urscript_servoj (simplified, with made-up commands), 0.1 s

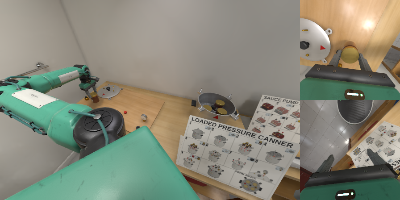R joints 106 44 -82 129 -69 98 -93, 397 -148 1146, 0 0 -100, 0 100 0, 110. L joints 86 129 -99 79 -85 79 -101, 54 869 947, 0 0 -100, -77 -64 0, 56. Torso joints 653. Base. Head 57 41. Camera 98 73 1452, 41 63 -66, 84 -54 0
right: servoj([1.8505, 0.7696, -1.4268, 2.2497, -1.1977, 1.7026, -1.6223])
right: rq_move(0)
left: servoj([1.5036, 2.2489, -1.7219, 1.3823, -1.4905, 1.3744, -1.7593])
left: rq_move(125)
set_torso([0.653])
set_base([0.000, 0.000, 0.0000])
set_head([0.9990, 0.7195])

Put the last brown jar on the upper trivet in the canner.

right: servoj([1.8484, 0.7709, -1.4280, 2.2516, -1.2006, 1.7005, -1.6223])
left: servoj([1.4830, 2.2470, -1.6780, 1.5254, -1.5043, 1.3940, -1.6646])
left: rq_move(148)
set_torso([0.654])
set_base([0.000, 0.000, -0.0002])
set_head([0.9974, 0.7196])
